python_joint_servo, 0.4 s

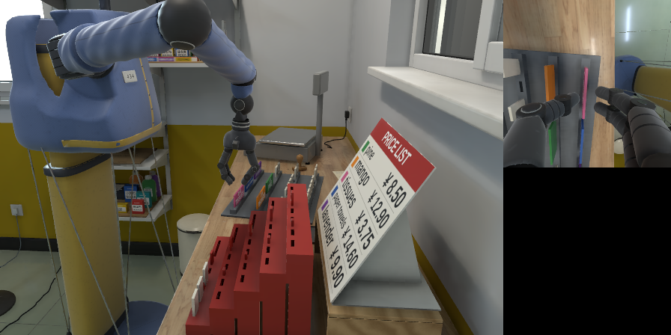R joints 102 31 -114 126 -70 2 1, 565 -101 111, -7 0 -100, -100 -1 7, 26, tips 0 -25 176, 15 23 178, -15 24 178. Torso joints 834. Base. Camera 951 -1421 586, -23 92 -30, 97 24 -1
arm.servo_j([1.787, 0.547, -1.993, 2.192, -1.213, 0.043, 0.016])
arm.gripper.move(0.026)
arm.move_thumb(0.000, -0.025, 0.176)
arm.move_index(0.015, 0.023, 0.178)
arm.move_middle(-0.015, 0.024, 0.178)
torso.move(0.834)
base.move(0.000, 0.000, 0.000)

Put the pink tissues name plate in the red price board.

arm.servo_j([1.762, 0.531, -1.996, 2.181, -1.204, 0.018, 0.021])
arm.move_thumb(0.000, -0.024, 0.176)
